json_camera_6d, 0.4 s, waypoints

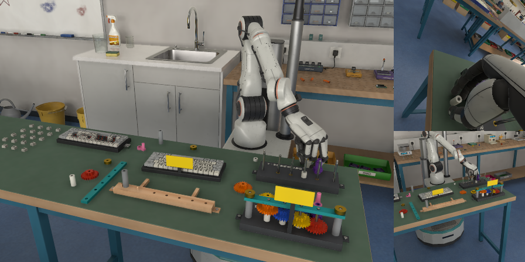R 414 114 1281, 3 92 39, 69 26 -68, 24, tips 22 43 177, 34 89 178, 9 89 178, -14 57 94, -30 56 85. Base. Camera 1513, 0 -91 -41
{"arm": {"position": [0.414, 0.114, 1.281], "rotation": [0.727, -0.290, 0.623, 0.686, 0.264, -0.678], "gripper": 0.024, "thumb": [0.022, 0.043, 0.177], "index": [0.034, 0.089, 0.178], "middle": [0.009, 0.089, 0.178], "ring": [-0.014, 0.057, 0.094], "little": [-0.030, 0.056, 0.085]}, "base": [0.000, 0.000, 0.000]}

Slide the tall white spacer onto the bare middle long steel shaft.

{"arm": {"position": [0.414, 0.114, 1.280], "rotation": [0.731, -0.285, 0.621, 0.682, 0.261, -0.683], "gripper": 0.008, "thumb": [0.022, 0.050, 0.177], "index": [0.034, 0.078, 0.178], "middle": [0.009, 0.079, 0.178], "ring": [-0.014, 0.057, 0.094], "little": [-0.030, 0.056, 0.085]}, "base": [0.000, 0.000, 0.000]}
